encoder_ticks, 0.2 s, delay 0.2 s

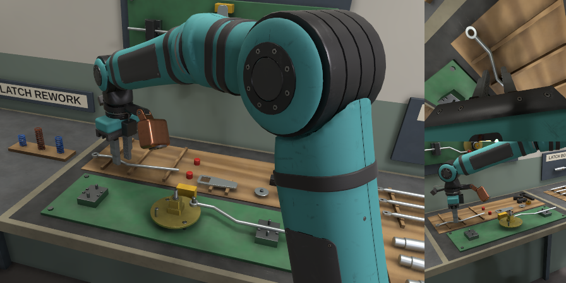R joints -50 17 92 0 71 162, 547 574 29, 0 0 -100, 93 -37 0, 26. Camera -164 187 480, 87 18 -45, 23 -97 5
1482,2239,3097,2048,2852,3887,26

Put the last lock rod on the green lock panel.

1482,2242,3105,2048,2841,3887,26
